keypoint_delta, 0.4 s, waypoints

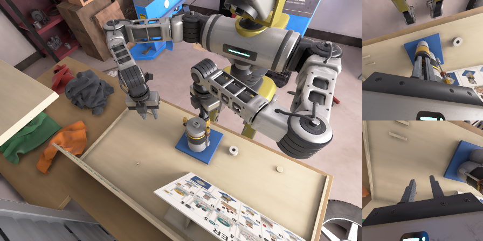R -189 583 412, 0 100 0, 100 0 -4, 36. L 25 576 401, 0 100 0, 50 0 -87, 7. Base. Camera 1586, -9 83 54, 99 11 0

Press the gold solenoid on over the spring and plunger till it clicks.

R500500500 L500504499497500506504500494 B500500500
